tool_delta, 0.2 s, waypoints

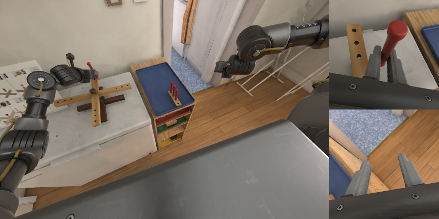R 312 405 523, 15 67 73, 98 0 -20, 46. L -423 457 562, 5 59 81, 100 -1 -5, 12. Base. Head -19 57. Camera 1485, 0 84 55, 100 0 0

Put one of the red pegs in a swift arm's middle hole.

R500500500 L518460527508500494488 B500500500
